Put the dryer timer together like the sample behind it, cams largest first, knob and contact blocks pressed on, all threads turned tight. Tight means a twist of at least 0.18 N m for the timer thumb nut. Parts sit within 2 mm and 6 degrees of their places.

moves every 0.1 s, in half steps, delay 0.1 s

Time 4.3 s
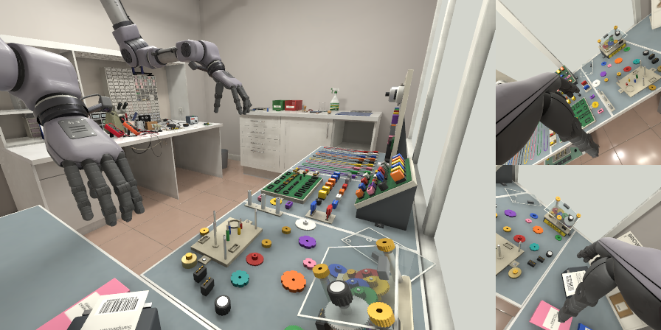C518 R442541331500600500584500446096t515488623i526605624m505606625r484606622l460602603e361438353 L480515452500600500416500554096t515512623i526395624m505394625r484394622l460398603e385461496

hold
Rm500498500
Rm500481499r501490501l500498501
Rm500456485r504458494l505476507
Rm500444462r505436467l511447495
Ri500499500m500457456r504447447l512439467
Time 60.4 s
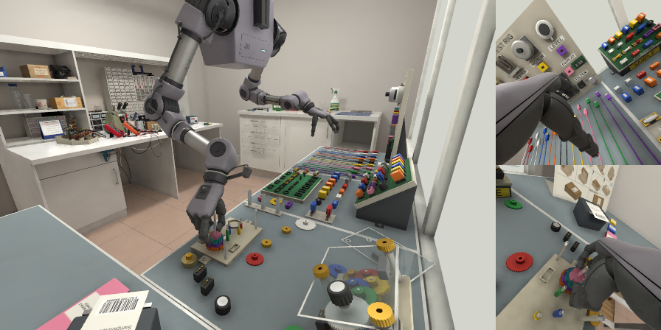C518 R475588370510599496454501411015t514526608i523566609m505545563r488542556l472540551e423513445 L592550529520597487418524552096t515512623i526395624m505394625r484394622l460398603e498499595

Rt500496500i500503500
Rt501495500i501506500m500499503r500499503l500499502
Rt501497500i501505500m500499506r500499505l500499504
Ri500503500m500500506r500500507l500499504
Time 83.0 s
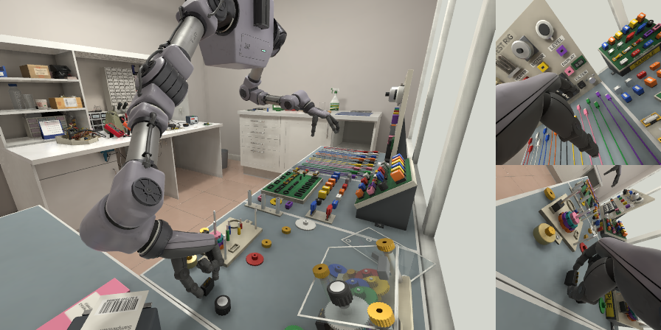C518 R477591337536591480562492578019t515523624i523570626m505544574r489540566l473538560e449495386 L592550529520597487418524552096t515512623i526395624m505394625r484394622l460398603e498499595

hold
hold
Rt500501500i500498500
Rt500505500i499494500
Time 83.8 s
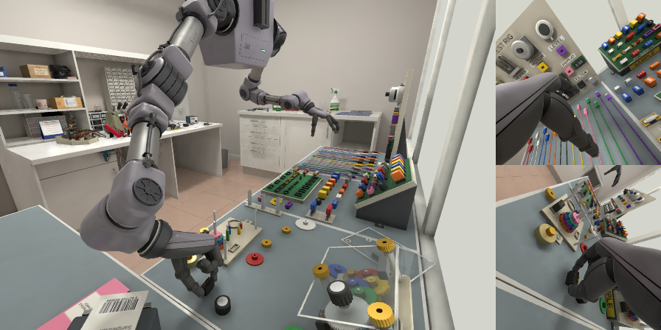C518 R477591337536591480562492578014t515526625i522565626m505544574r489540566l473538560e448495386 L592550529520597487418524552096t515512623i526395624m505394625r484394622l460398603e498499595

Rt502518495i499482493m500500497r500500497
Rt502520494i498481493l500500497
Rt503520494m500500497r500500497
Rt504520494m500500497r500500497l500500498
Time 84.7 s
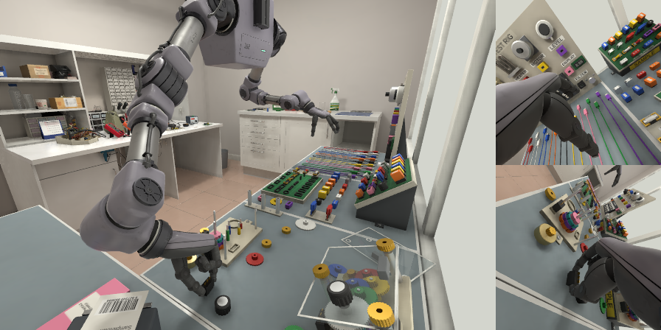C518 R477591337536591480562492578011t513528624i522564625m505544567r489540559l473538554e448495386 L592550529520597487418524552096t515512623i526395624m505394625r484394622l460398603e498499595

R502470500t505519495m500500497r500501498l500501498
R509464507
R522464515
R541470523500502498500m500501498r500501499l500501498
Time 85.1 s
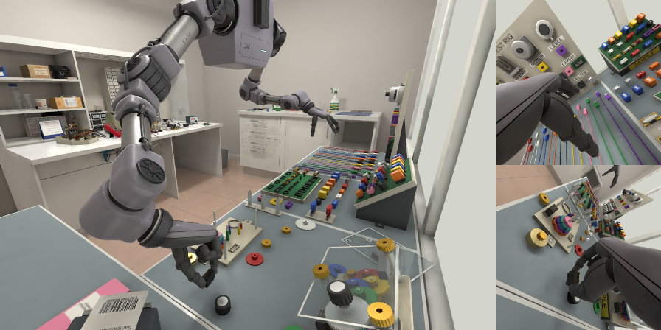C518 R479584338535591480562493578011t514528624i522564625m505544564r488541557l473539552e434493389 L592550529520597487418524552096t515512623i526395624m505394625r484394622l460398603e498499595

R551474532500504498500
R552476540500504500500
R546476546502504500500
R533476552500504498500
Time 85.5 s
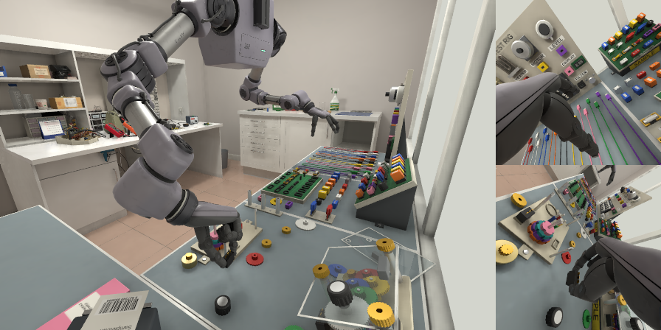C518 R489578346534592479565493576012t514528624i522564625m505545562r488542556l472540551e425489392 L592550529520597487418524552096t515512623i526395624m505394625r484394622l460398603e498499595

R516476558500504498500
R496476563500504498500
R486478564t505520494r500501499
R485488554502502500500
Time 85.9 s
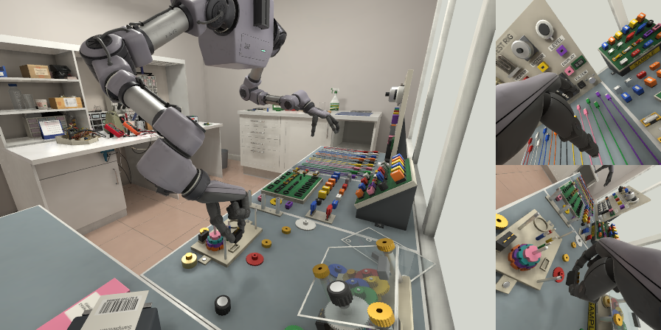C518 R490574358534591478567493574012t514528624i522564625m505545562r488542556l472540551e416481392 L592550529520597487418524552096t515512623i526395624m505394625r484394622l460398603e498499595

R489498542502502500500
R493514525
R496528515
R499542506
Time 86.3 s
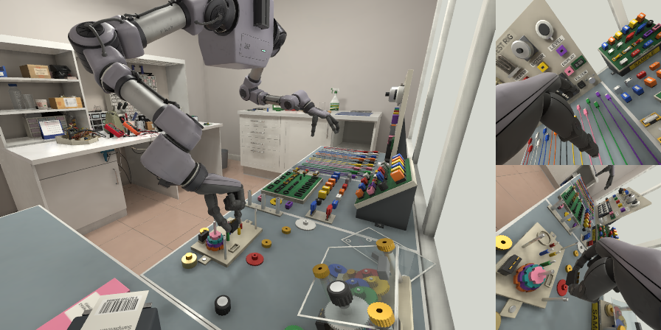C518 R488576366534591478568492573012t515527624i522564625m505545562r488543555l472540551e411477394 L592550529520597487418524552096t515512623i526395624m505394625r484394622l460398603e498499595

R498550502
R500544502
R500532502
R500518500
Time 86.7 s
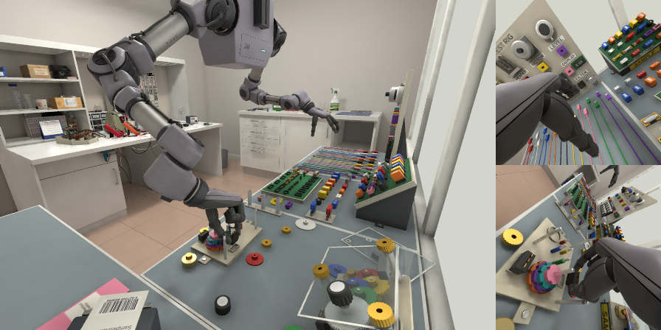C518 R488585367535591478568492573012t515527624i522564625m505545562r488543555l472540551e415489401 L592550529520597487418524552096t515512623i526395624m505394625r484394622l460398603e498499595

hold
hold
hold
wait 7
R500502500500502498500
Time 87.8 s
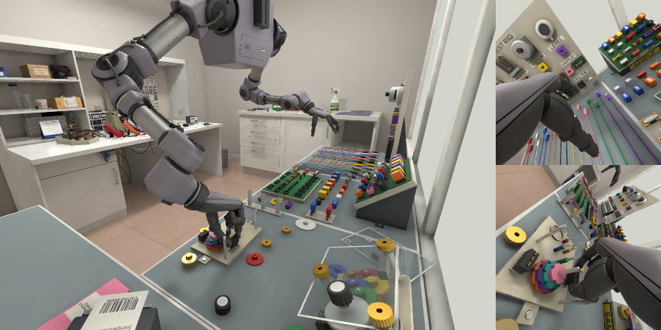C518 R488586367534591478568492573012t515527624i522564625m505545562r488543555l472540551e415490401 L592550529520597487418524552096t515512623i526395624m505394625r484394622l460398603e498499595

R500504500502504498500
R498506500502506500500
R500508498
R500510500
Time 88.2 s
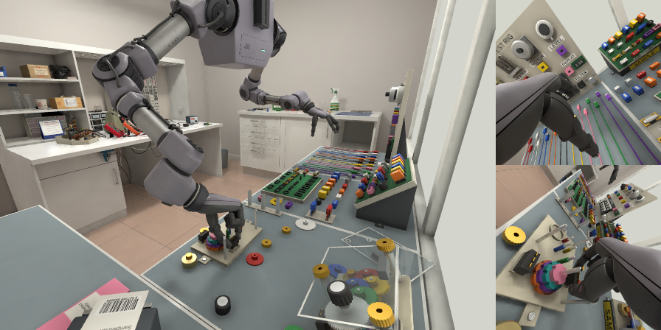C518 R488587367534591478570491571012t515527624i522564625m505545562r488543555l472540551e415490402 L592550529520597487418524552096t515512623i526395624m505394625r484394622l460398603e498499595

R500510500
R500510500
R500508500
hold
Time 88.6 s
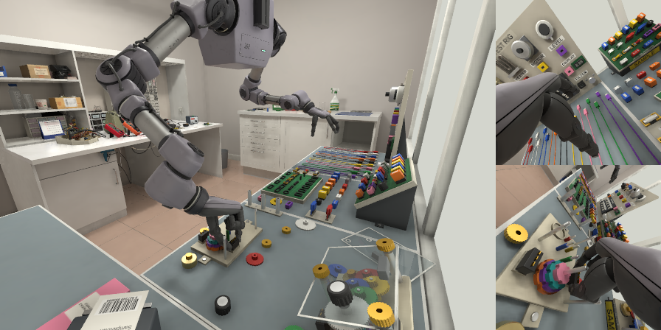C518 R488588367534591478570491571012t514528624i522564625m505545562r488543555l472540551e416492403 L592550528520597487418524552096t515512623i526395624m505394625r484394622l460398603e498499595

hold
R500502500
R498500500502500500500t504515496i499485495
Rt501505499i499495499
R500500500t500499500i500501500
hold
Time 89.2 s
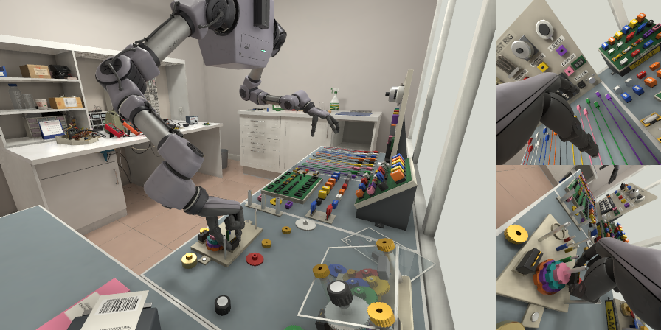C518 R488588367535591479570490571012t514528624i522565626m505545562r488543555l472540551e416492402 L592550528520597487418524552096t515512623i526395624m505394625r484394622l460398603e498499595

Rt500499500i500501500
hold
Rt500497500i500503500
Rt501495500i501506500m500499503r500499503l500499503
Rt501495500m500498507r500497506l500499504
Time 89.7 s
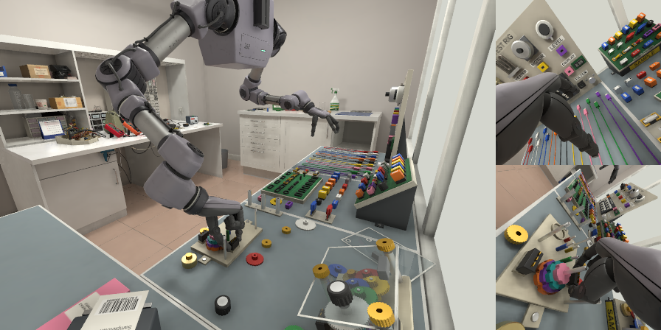C518 R488588367534591479570490571018t514523624i522569626m505545563r488543556l472540551e416492402 L592550529520597487418524552096t515512623i526395624m505394625r484394622l460398603e498499595

Rt501498500i500503500m500499508r500498507l500499504
Rm500499507r500498506l500499505
Rm500500505r500499505l500499504
Rm500500504l500499504
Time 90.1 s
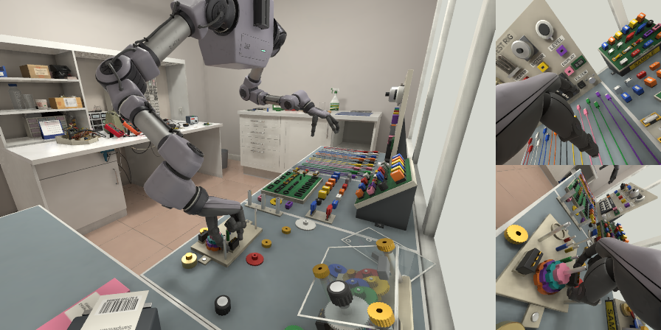C518 R488588367534591479570490571021t515521624i523572626m505543571r489540563l473538556e416492402 L592550529520597487418524552096t515512623i526395624m505394625r484394622l460398603e498499595

Rr500500502
hold
R500496500
R500480500
R498462502
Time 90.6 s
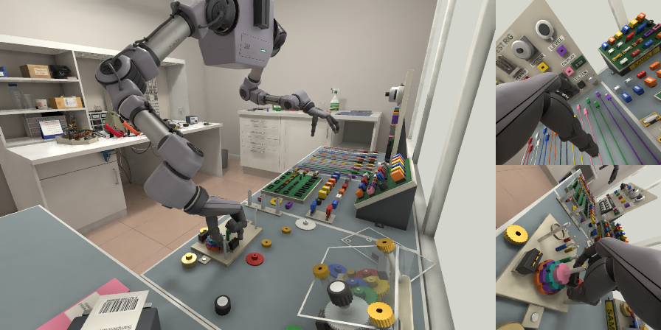C518 R488588367535591479570490571021t515521624i523572626m505543574r489540566l473538559e416491402 L592550529520597487418524552096t515512623i526395624m505394625r484394622l460398603e498499595

R499464506500498502500
R499478510501496504500t500501500i500498500
R500486514503488506500t500505500i499494500
R500490518505482509500
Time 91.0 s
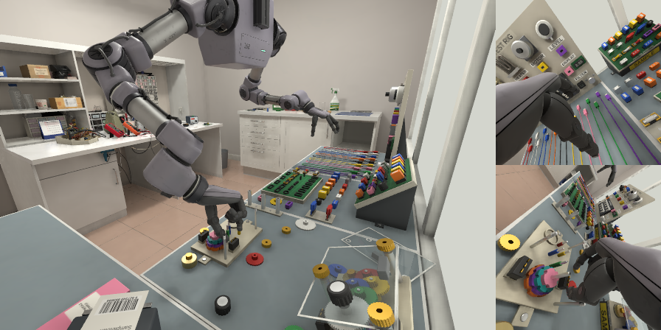C518 R488581368533592480568492573020t515522624i523571626m505543574r489540566l473538559e412484398 L592550529520597487418524552096t515512623i526395624m505394625r484394622l460398603e498499595

R503492522506476511500i499494500
R502496528506472515500t500504500i499494500
R499498526506470517500i499494500
R503498520506470517500t500504500i499494500
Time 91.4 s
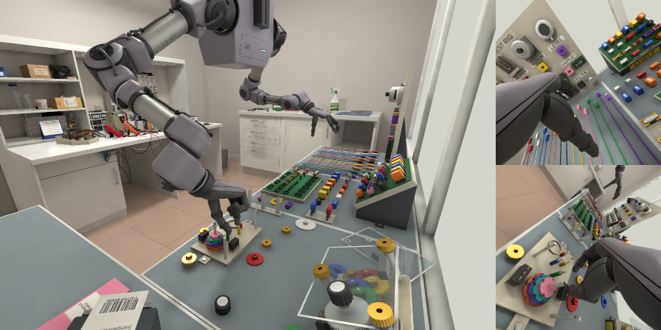C518 R487580374527596489554494584011t515527624i522563626m505543574r489540566l473538559e415487399 L592550529520597487418524552096t515512623i526395624m505394625r484394622l460398603e498499595

R503498508506470515500t500504500i499494500
R504500498504470518500t500504500
R506500485502470518500t500504500
R507500477500472518500t500504500
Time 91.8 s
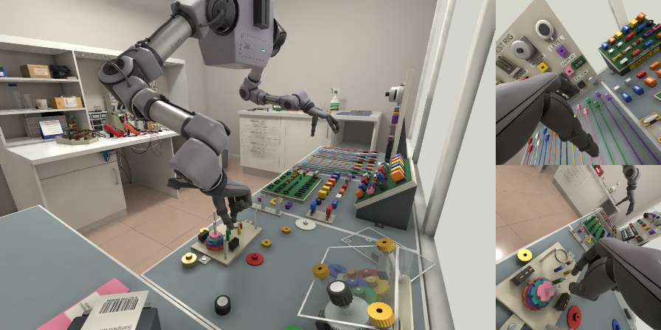C518 R488580375516599497534497594003t515532624i521557626m505543574r489540566l473538559e424496400 L592550529520597487418524552096t515512623i526395624m505394625r484394622l460398603e498499595

R506500471500472518500t500504500
R506500469500472518500t500501500i500498499
R505502475500476514500t500505498i499493497m500500499r500500499
R504506483499482510500t500501500i500500499m500501500r500500501
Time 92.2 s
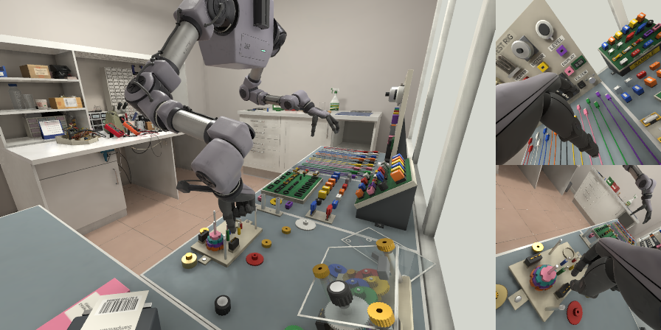C518 R489579369504600500514499599000t515535624i521555625m505543574r489540566l473538559e438504400 L592550529520597487418524552096t515512623i526395624m505394625r484394622l460398603e497499595

R503514490499490506500t500502500i500499500m500501500r500500501
R501520492t501508498i500494498m500500498r500500499l500500499
R501516496t502515495i499485494m500500497r500500497l500500497
Rt500499501i500504501m500499501r500501500l500500501
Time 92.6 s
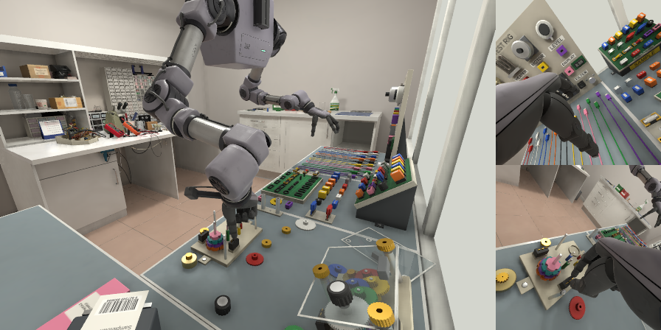C518 R489583367500600500508500600000t515540623i521551624m505544573r489540566l473538559e445507401 L592550529520597487418524552096t515512623i526395624m505394625r484394622l460398603e498499595

Rr500500501
Rr500500502l500500502
R500502500i500502501
R500510500
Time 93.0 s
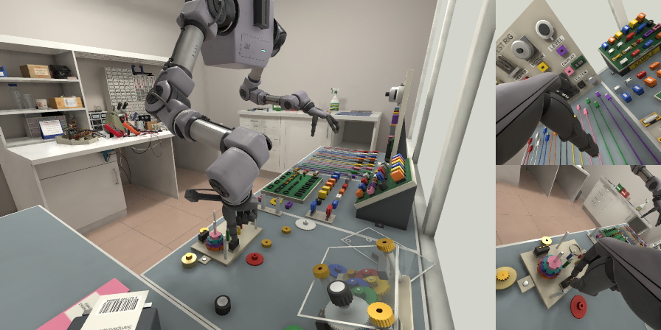C518 R489583367500600500508500600000t515538624i521556625m505543574r489540566l473538560e445507401 L592550529520597487418524552096t515512623i526395624m505394625r484394622l460398603e498499595

R500520500
R500526500
R498530502
R499534504
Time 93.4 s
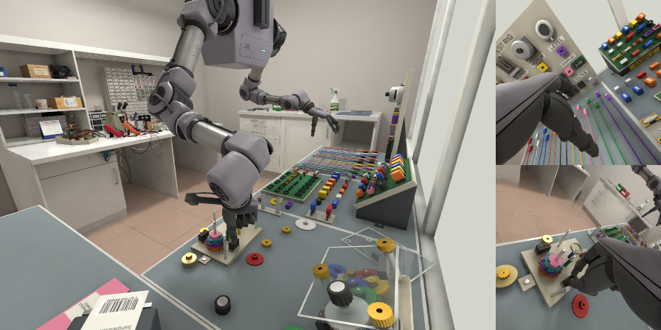C518 R489585366500600500508500600000t515539624i521557626m505543575r489540566l473538560e447508402 L592550528520597487418524552096t515512623i526395624m505394625r484394622l460398603e498499595

R499536504t499498500
R499534504
Ri500497499
R499532504t499497501
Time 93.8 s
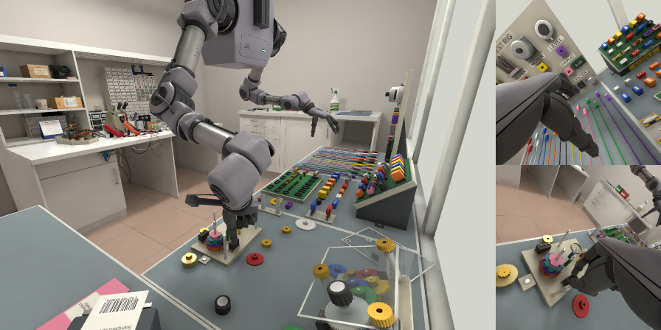C518 R489585366500600501507499600000t515539624i521557626m505543575r489540566l473538560e448508401 L592550528520597487418524552096t515512623i526395624m505394625r484394622l460398603e497499595

R499530504
Rt500503499i500493498m500500499
Rt501510496i499487495m500500497r500500497l500500498
Rt501517493i498480491
Rt502516494m500500497r500500497l500500497
Rm500500497r500500497
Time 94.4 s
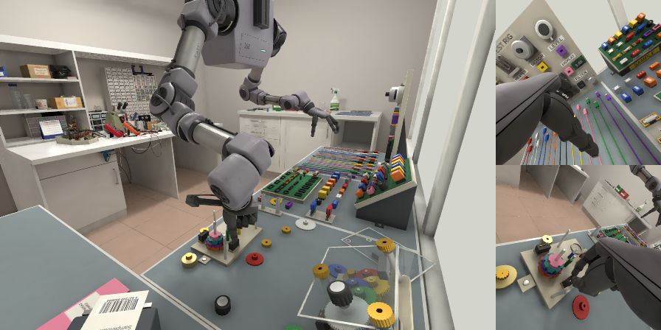C518 R489585367500600502507498600000t514545621i521554624m505543572r489540564l473538558e447508402 L592550529520597487418524552096t515512623i526395624m505394625r484394622l460398603e498499595

Rm500500497r500500497l500500498
R499522496t503508497l500500498
R499500496t503503499i499489496m500499500r500500501l500500499
R498476496t502494502i500498500m500500503r500500503l500500502
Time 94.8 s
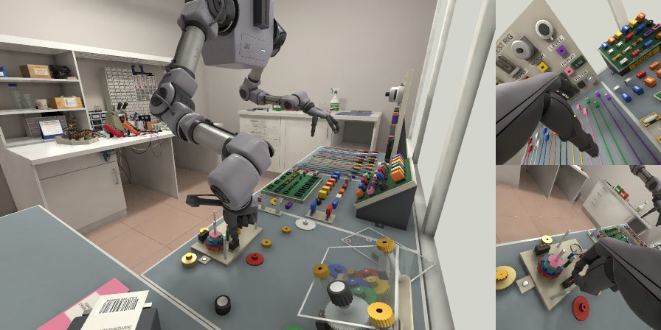C518 R489585367500600502507498600000t514547621i521554624m505543569r489540561l473538556e447508402 L592550529520597487418524552096t515512623i526395624m505394625r484394622l460398603e498499595

R490456501498500500500t501482504i501514504m500500505r500500505l500500504
R479454507500498500500t502478504i502519504r500500504l500500504
R458476518500492500500t503478503i502520503m500501503
R438496522500488500500t501484501i502515501
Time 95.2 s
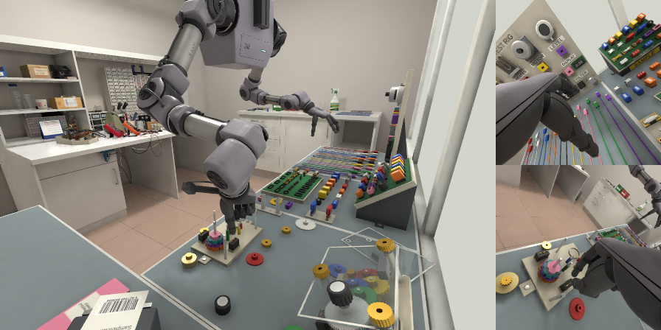C518 R486577368500600500506500600006t515532624i522562625m505543573r489540565l473538559e436503400 L592550528520597487418524552096t515512623i526395624m505394625r484394622l460398603e498499596

R429508515500486500500
R433512497502486500500
R441514465502484500500
R450514442500484500500
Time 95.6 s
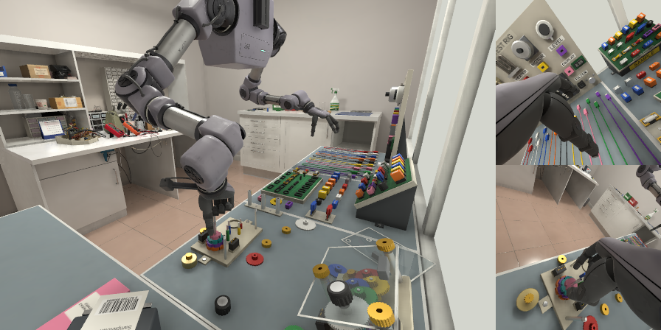C518 R473579370500600500497500600023t515520624i523573626m505544574r489540566l473538559e428498399 L592550529520597487418524552096t515512623i526395624m505394625r484394622l460398603e498499596

R464512440498488500500
R474508453500492500500
R486504474
R497502490
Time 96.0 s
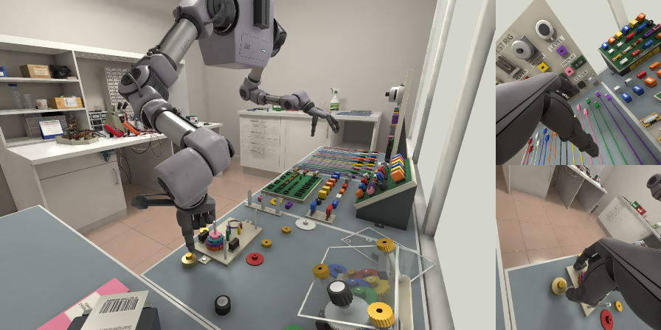C518 R464581359500600500488500599024t515519624i523573626m505544574r489540566l473538559e433498396 L592550529520597487418524552096t515512623i526395624m505394625r484394622l460398603e498499595

hold
hold
hold
hold
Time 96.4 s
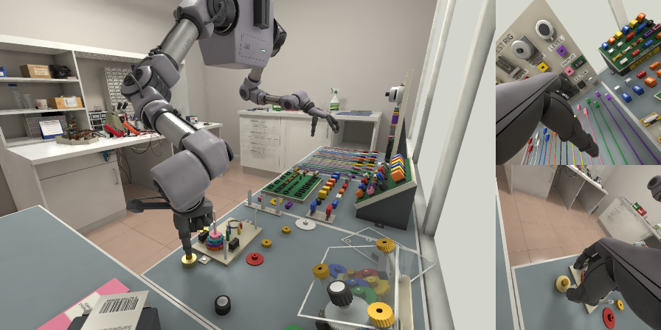C518 R463581357500600500488500599024t515519624i523573626m505544574r489540566l473538559e434499396 L592550529520597487418524552096t515512623i526395624m505394625r484394622l460398603e498499595

hold
R498520500500498500500
R496538499
R498542500
R498536500
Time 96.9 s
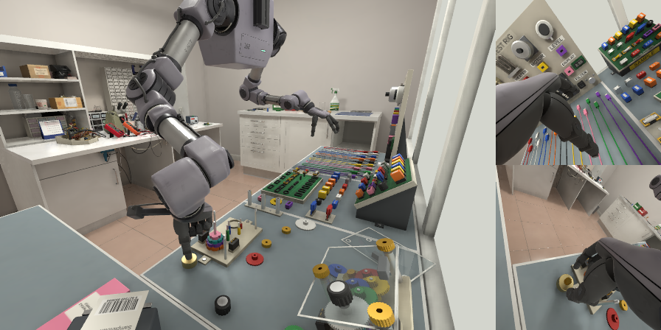C518 R463587357500600501487500599024t515519624i523573626m505544574r489540566l473538559e440502397 L592550529520597487418524552096t515512623i526395624m505394625r484394622l460398603e498499595

R498530498498500502500
R500524500
R502514500
hold
